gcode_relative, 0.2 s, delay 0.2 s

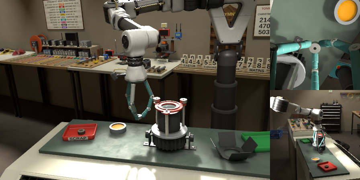R 487 -443 954, 1 0 -100, -98 21 0, 19, tips 0 -15 198, 13 7 199, -15 8 199. Base. Camera 1385 -335 1364, -94 -12 -32, -11 99 -5

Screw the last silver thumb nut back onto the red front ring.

G91 G1 X11.1 Y11.0 Z29.2 A0.4 B0.0 C6.0 S3.9
M100 (thumb) 0.0 2.4 -0.5
M100 (index) -3.9 -1.8 -1.8
M100 (middle) 4.8 -2.6 -2.0
